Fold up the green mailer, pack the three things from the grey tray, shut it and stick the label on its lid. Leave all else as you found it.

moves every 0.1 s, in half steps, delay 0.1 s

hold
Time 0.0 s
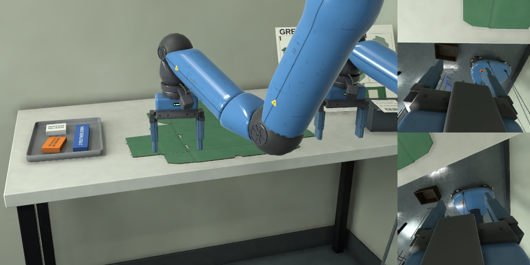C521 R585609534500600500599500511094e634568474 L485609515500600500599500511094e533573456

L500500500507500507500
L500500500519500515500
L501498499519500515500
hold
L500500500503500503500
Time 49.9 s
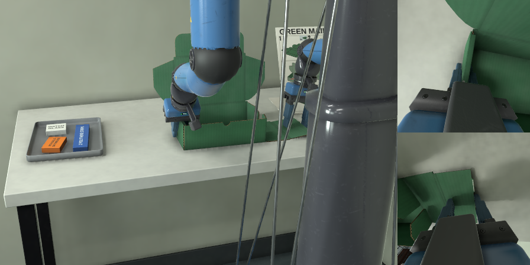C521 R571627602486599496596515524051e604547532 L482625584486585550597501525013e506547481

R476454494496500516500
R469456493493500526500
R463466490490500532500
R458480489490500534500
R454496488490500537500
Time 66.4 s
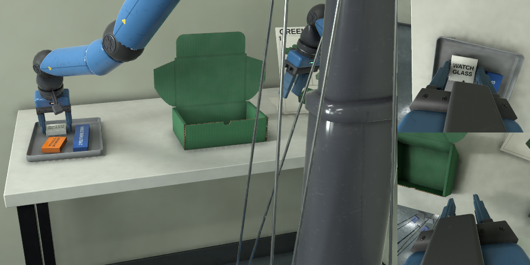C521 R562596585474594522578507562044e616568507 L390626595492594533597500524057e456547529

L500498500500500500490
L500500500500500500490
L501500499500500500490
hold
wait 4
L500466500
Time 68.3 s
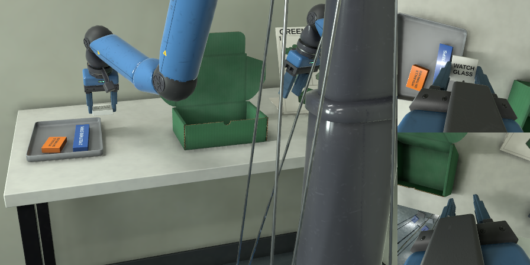C521 R562596585474594522578507562044e616568507 L430610590491594533597501525057e487566511

L616490468
L616490471
L618488478
L617488490
L618490502
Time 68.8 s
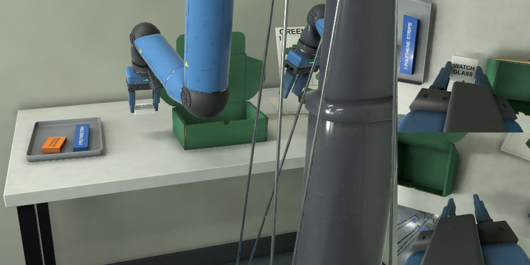C521 R562596585474594522578507562044e616568507 L461606583490594533597501525057e502570495

L617490517
L613490527501498499500
L600504529
L580524525
L547550513
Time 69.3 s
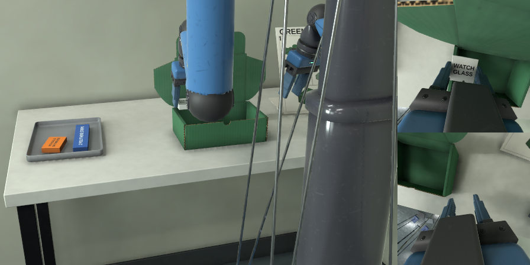C521 R562596585474594522578507562044e616568507 L491604588490594533596501527057e504570491

L517570505
L503576500
L500572500
L500554500
L501534499
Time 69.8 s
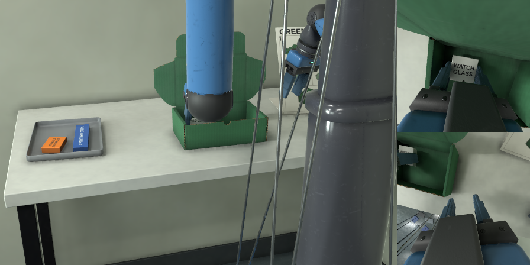C521 R562596585474594522578507562044e616568507 L497622590491594533596500526057e504570491

L501516499
hold
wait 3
L500500500500500500510
L500500500500500500509
hold
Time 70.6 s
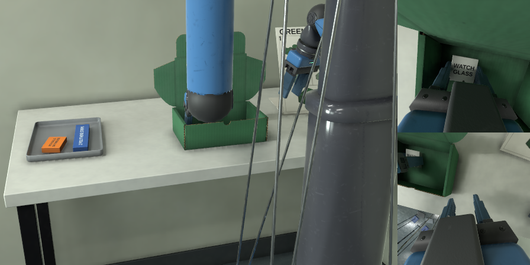C521 R562596585474594522578507562044e616568507 L497626590491594533596500526057e504570490

L500498500
hold
hold
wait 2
L500478500
L500442500
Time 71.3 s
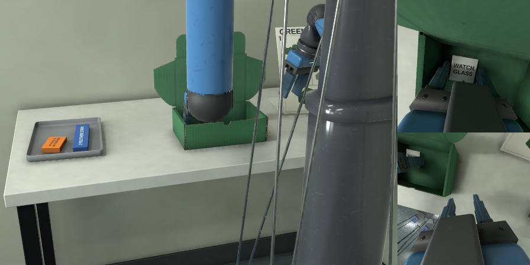C521 R562596585474594522578507562044e616568507 L497626590491594533596500526066e504570490

L499414499
L494404497499500499500
L467424492493502499500
L421466482487506499500
L388498474483508498500
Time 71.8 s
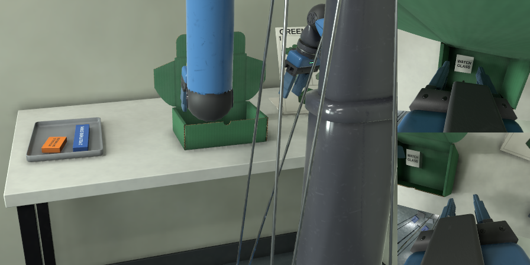C521 R562596585474594522578507562044e616568507 L494606589491595531597500526066e503570493

L378512470481508497500
L377512472482506499500
L380512471482506499500
L380512471482508499500
L380512471482508499500
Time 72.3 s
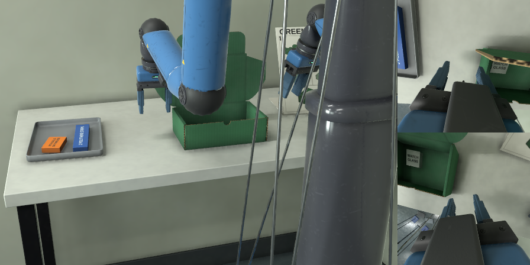C521 R562596585474594522578507562044e616568507 L463608581496599516598501518066e499569502

L381512470482508499500
L378512470480508498500
L378512470480508498500
L378512470482508499500
L378512470482508499500
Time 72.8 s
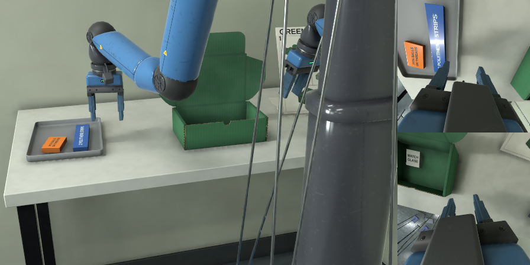C521 R562596585474594522578507562044e616568507 L430611573499600499599501510066e483565515

L380510471482508499500
L391508474483506501500
L410508477486506501500
L441506484492504500500
L476500494
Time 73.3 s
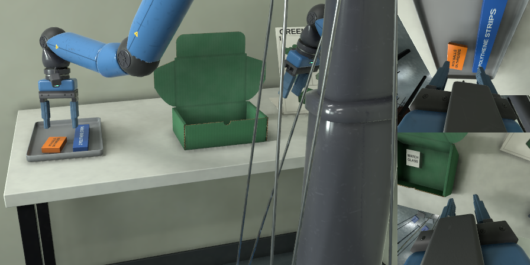C521 R562596585474594522578507562044e616568507 L400614565501599484600500503066e463553525

L496498499
hold
hold
L499504501518502501500
L499506501534502501500
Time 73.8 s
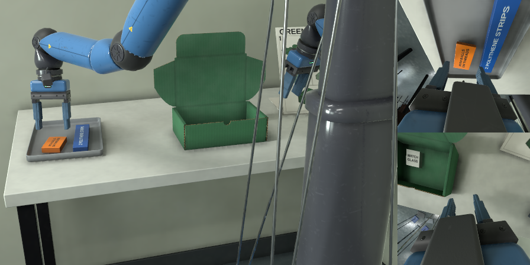C521 R562596585474594522578507562044e616568507 L397614564500598483600500503066e460551526

L500504497527500500500
hold
hold
hold
hold
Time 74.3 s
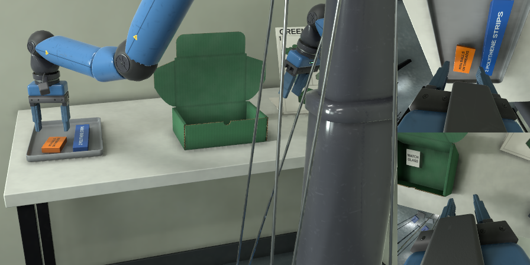C521 R562596585474594522578507562044e616568507 L397615564500600500600500502066e463556520

hold
L500526500
L500550500
L500546500
L500530500
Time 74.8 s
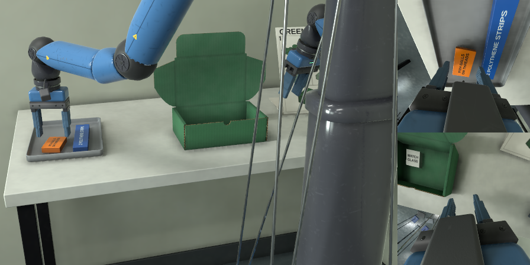C521 R562596585474594522578507562044e616568507 L397619565500600500600500502066e463555520

L500524500
L503522500
L500514500
L500504500
hold
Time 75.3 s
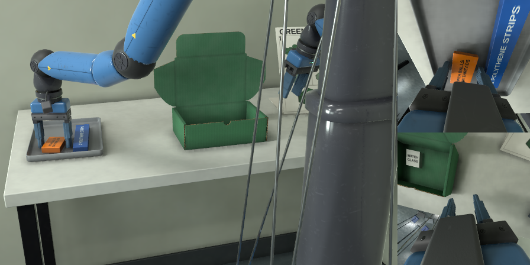C521 R562596585474594522578507562044e616568507 L397628565500600500600500502066e462555521

hold
L500500500500500500460
L500500500500500500460
L500498500500500500460
hold
L501500499500500500460
L501500499500500500490
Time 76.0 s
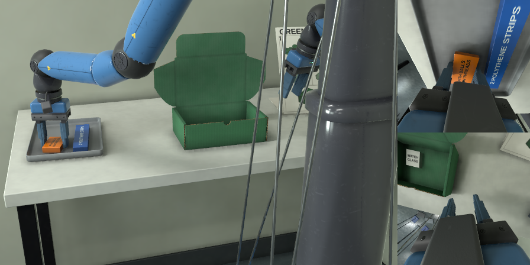C521 R562596585474594522578507562044e616568507 L397628565500600500600500502048e462555521

L500500500500500500490
L500500500500500500490
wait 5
L500468500
L507436501501502501500
L536436508501512501500
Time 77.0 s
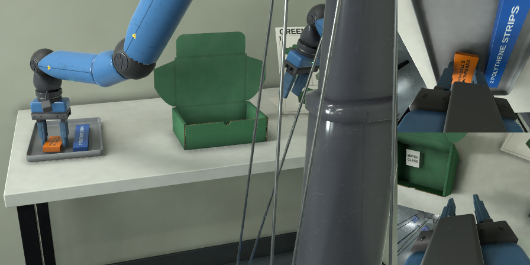C521 R562596585474594522578507562044e616568507 L397625565500600500600500502046e463555520

L570452515500522500500
L596468523500528500500
L609482526500532500500
L614490526500534500500
L617490523500534500500
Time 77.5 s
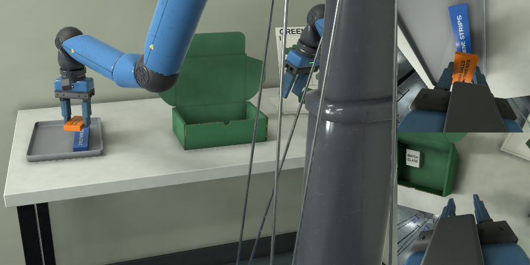C521 R562596585474594522578507562044e616568507 L416613570498600501598502482046e477562516

L617490517501534501500
L617488515501534501500
L618488510500534500500
L618488505501534499500
L618488502501534499500
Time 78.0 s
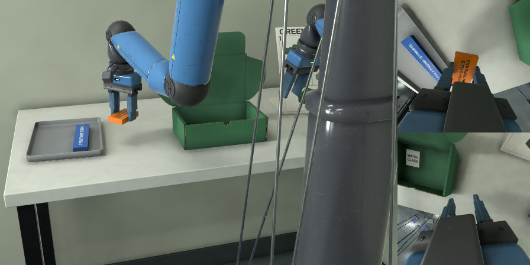C521 R562596585474594522578507562044e616568507 L448610574497600502588504452046e493568508

L616486500500534500500
L616486503500534500500
L618488507501534499500
L617490517501534499500
L615490529501534501500
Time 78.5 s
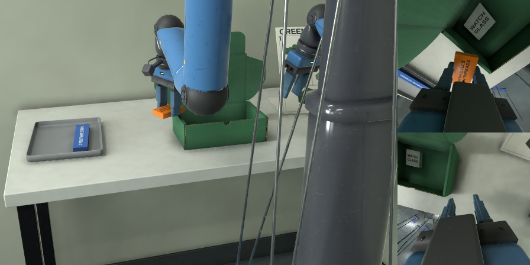C521 R562596585474594522578507562044e616568507 L480606576497600504568505427046e502569499

L611492539501534501500
L608494548501534499500
L605494558501534499500
L600496559500534500500
L587510553500528500500
